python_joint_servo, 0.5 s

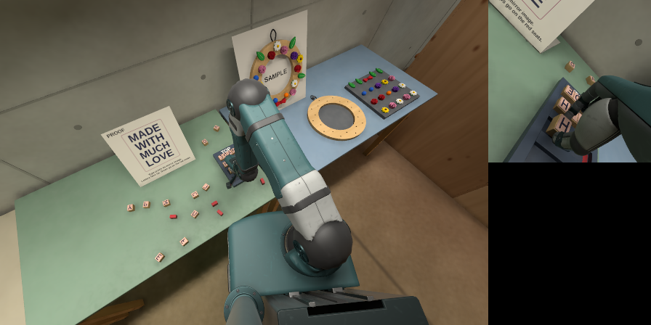R joints -23 66 122 -51 -5, 472 190 50, 13 0 -99, 89 45 12, 13, tips 15 27 124, 15 65 125, 7 45 62. Torso joints 831. Base. Camera 5 168 945, 48 -4 -87, -8 -100 0
arm.servo_j([-0.405, 1.146, 2.124, -0.897, -0.079])
arm.gripper.move(0.013)
arm.move_thumb(0.015, 0.027, 0.124)
arm.move_index(0.015, 0.065, 0.125)
arm.move_middle(0.007, 0.045, 0.062)
torso.move(0.831)
base.move(0.000, 0.000, 0.000)

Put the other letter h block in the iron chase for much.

arm.servo_j([-0.406, 1.136, 2.095, -0.786, -0.072])
arm.gripper.move(0.000)
arm.move_thumb(0.016, 0.041, 0.120)
arm.move_index(0.017, 0.052, 0.122)
